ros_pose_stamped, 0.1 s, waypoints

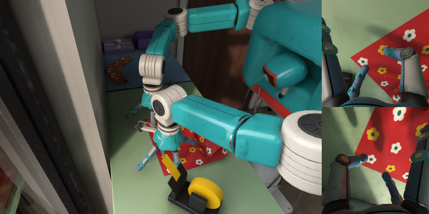R 502 -114 31, 0 1 -100, 27 96 1, 42, tips 0 -28 123, 92 0 112, 0 28 123, -95 0 110. L 499 54 21, -1 -1 -100, 23 -97 1, 42, tips 0 28 123, 95 0 110, 0 -28 123, -96 0 108. Camera 628 428 528, -21 -76 -62, -96 27 1
right_pose: {position: {x: 0.5025, y: -0.1142, z: 0.0311}, orientation: {x: -0.134, y: -0.991, z: -0.005, w: 0.000}}
right_gripper: {position: 0.0421}
right_thumb: {thumb_x: 0.0000, thumb_y: -0.0276, thumb_z: 0.1229}
right_index: {index_x: 0.0922, index_y: 0.0000, index_z: 0.1120}
right_middle: {middle_x: 0.0000, middle_y: 0.0279, middle_z: 0.1229}
right_ring: {ring_x: -0.0951, ring_y: 0.0000, ring_z: 0.1096}
left_pose: {position: {x: 0.4991, y: 0.0539, z: 0.0209}, orientation: {x: 0.993, y: 0.114, z: -0.006, w: 0.005}}
left_gripper: {position: 0.0419}
left_thumb: {thumb_x: 0.0000, thumb_y: 0.0276, thumb_z: 0.1229}
left_index: {index_x: 0.0951, index_y: 0.0000, index_z: 0.1096}
left_middle: {middle_x: 0.0000, middle_y: -0.0277, middle_z: 0.1232}
left_ring: {ring_x: -0.0964, ring_y: 0.0000, ring_z: 0.1083}

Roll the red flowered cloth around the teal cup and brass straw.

right_pose: {position: {x: 0.5053, y: -0.1133, z: 0.0232}, orientation: {x: -0.143, y: -0.990, z: -0.005, w: 0.000}}
right_gripper: {position: 0.0423}
right_thumb: {thumb_x: 0.0000, thumb_y: -0.0277, thumb_z: 0.1229}
right_index: {index_x: 0.0958, index_y: 0.0000, index_z: 0.1086}
right_middle: {middle_x: 0.0000, middle_y: 0.0290, middle_z: 0.1232}
right_ring: {ring_x: -0.0967, ring_y: 0.0000, ring_z: 0.1087}
left_pose: {position: {x: 0.4997, y: 0.0533, z: 0.0123}, orientation: {x: 0.994, y: 0.110, z: -0.004, w: 0.005}}
left_gripper: {position: 0.0413}
left_thumb: {thumb_x: 0.0000, thumb_y: 0.0273, thumb_z: 0.1238}
left_index: {index_x: 0.0968, index_y: 0.0000, index_z: 0.1086}
left_middle: {middle_x: 0.0000, middle_y: -0.0277, middle_z: 0.1235}
left_ring: {ring_x: -0.0965, ring_y: 0.0000, ring_z: 0.1082}
